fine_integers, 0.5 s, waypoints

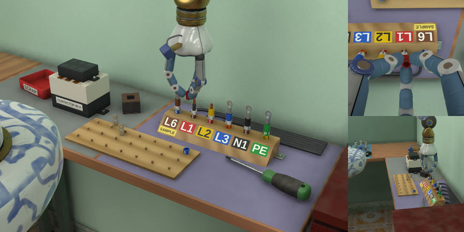R 558 -26 822, -1 0 -100, 40 92 -1, 10, tips 0 -12 147, 12 7 147, -12 7 146. Base. Camera -151 -544 1243, 69 54 -48, 62 -78 1
55776,-2567,82228,-6329,-30669,48,1020,0,-1214,14664,1165,689,14677,-1176,689,14603,0,0,0

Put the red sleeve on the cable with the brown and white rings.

57689,-2630,82182,-7015,-30603,5,744,0,-1076,14598,1076,620,14576,-1087,600,14546,3,-1,3
